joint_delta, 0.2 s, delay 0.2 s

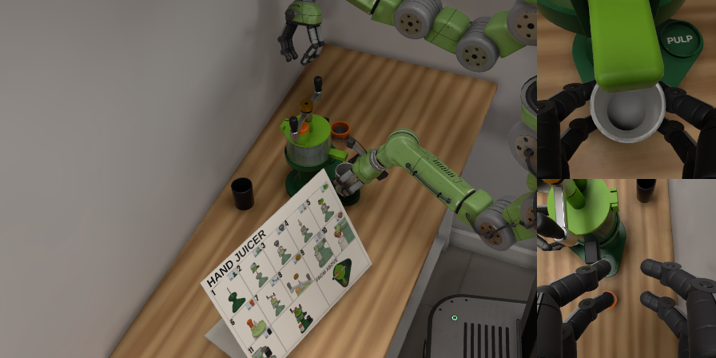R joints 20 42 49 20 148 149 129, 647 -287 322, 8 43 -90, 95 -31 -6, 27, tips 19 -22 147, 18 22 146, -18 22 146, -18 -22 146. L joints -40 -18 41 76 148 73 -92, 499 -94 73, 57 -25 -78, -40 -92 0, 43, tips 19 30 146, 18 -29 146, -18 -30 147, -18 31 147. Torso joints 832. Base. Camera 337 1259 1572, 18 -65 -74, -98 -19 -8

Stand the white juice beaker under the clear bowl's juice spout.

R500501499500500500500499t500501500i500500500m500501500r500500500 L500503496495500497501485t500489497i500517495m500518495r500481495 B500500500
